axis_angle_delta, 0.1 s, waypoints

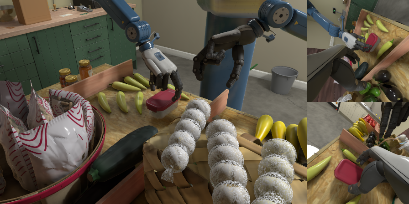R 350 -338 947, 1 -1 -100, 56 83 -1, 103, tips 21 4 177, 33 129 178, 9 129 178, -14 57 89, -30 56 83. L 484 -150 1084, 51 -27 -81, 47 88 0, 88, tips 21 -12 177, 34 -121 178, 9 -121 178, -14 -57 94, -30 -55 85. Camera 1270 -272 1467, -84 -11 -53, -11 99 -2

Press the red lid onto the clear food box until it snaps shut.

right position: 0.1 -0.1 0.5; rotation: 0.58 0.81 0.05 1.0; gripper: 10.4; thumb: 0.0 -0.1 0.0; index: 0.0 0.0 0.0; middle: 0.0 0.1 0.0; ring: 0.0 0.0 0.2; little: 0.0 0.0 0.1
left position: 0.0 0.0 0.0; rotation: -0.11 0.99 -0.03 0.5; gripper: 8.8; thumb: 0.0 -0.1 0.0; index: 0.0 0.0 0.0; middle: 0.0 0.0 0.0; ring: 0.0 0.0 -0.1; little: 0.0 0.0 0.0
